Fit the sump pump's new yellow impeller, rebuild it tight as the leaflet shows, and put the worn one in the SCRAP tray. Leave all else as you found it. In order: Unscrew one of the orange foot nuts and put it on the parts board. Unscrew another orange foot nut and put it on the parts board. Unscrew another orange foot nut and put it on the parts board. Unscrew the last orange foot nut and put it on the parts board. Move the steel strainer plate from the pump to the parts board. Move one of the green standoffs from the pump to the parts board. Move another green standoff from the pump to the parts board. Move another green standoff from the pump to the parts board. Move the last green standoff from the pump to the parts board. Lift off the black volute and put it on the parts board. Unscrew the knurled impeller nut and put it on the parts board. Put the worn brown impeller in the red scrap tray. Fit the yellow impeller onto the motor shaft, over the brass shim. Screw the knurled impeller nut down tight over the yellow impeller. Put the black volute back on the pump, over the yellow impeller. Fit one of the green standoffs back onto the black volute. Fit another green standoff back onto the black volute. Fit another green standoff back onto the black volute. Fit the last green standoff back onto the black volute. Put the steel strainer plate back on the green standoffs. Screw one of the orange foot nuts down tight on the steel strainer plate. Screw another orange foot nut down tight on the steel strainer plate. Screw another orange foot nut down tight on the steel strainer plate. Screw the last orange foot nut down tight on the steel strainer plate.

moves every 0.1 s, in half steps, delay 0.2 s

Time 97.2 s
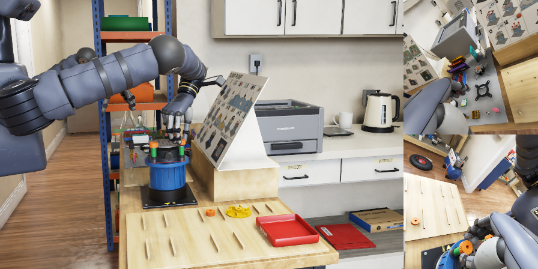C512 R486564538497600497437496422025t516526625i524567625m506566625r489543556l478542551e481503488 L423553627500600500415500448096t515512623i521394624m504394625r487393622l472396602e332538638

R503500497502612501500t500498500m500502500r500498503l500499503e526514420
R501500496502612501500t499499500i500501500r500498506e530532397
R500500497500614500500i500501500m500501500r500499504l501497504e526544380
R500498497500614500500r500500503l501499504e514536378
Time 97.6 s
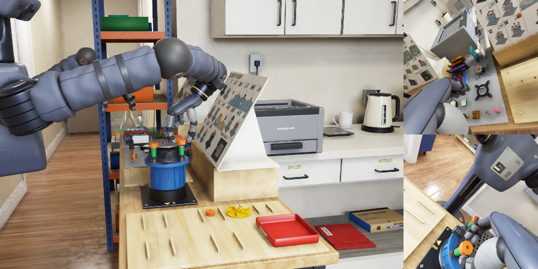C512 R487564537496600500400496505030t516524625i524569625m506569625r490541560l478540554e487507471 L423553627500600500415500448096t515512623i521394624m504394625r487393622l472396602e332538638

R500498497502614501500r500500502l501499504
R498498499503612500500r500500502l500501503e484488389
R497498500501610498500r500500502l500500502
R497498500503600500500r500500502e470458427
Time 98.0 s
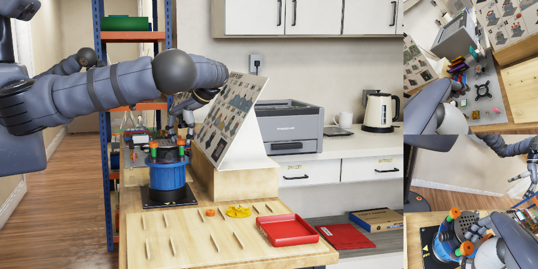C512 R487564537497600502431497572031t515524625i524570625m506569625r490541563l478539558e486510446 L423553627500600500415500448096t515512623i521394624m504394625r487393622l472396602e333538638

R497498500503584500500r500500502l501500501
R500498500501574498500r500500502
R500500500501568498500e467426496 L500500500
R497500500500560500500
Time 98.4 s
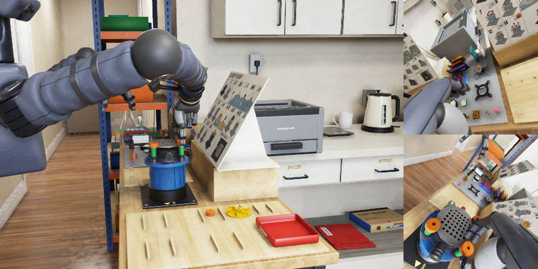C512 R487564537499600504491496599031t515524625i524570625m506569625r490541565l479539560e480499435 L423553627500600500415500448096t515512623i521394624m504394625r487393622l472396602e333538638

R497498500500554500500
R497500500500550500500e464430533
R498500499500550500500e481462523
R500500500499558502500e506500515
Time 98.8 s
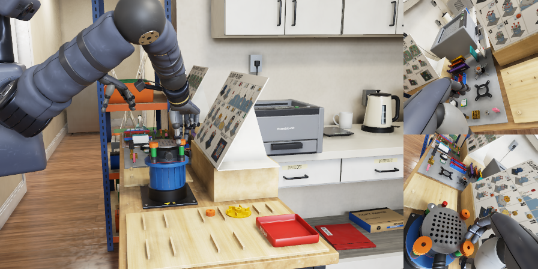C512 R486564537501600504536496593031t515524625i524570625m506569625r490541566l479539560e472482440 L423553627500600500415500448096t515512623i521394624m504394625r487393622l472396602e333538638

R502500501500568500500e523526517
R502500501501576498500e531536529
R502498501500588500500
R500500503499602502500
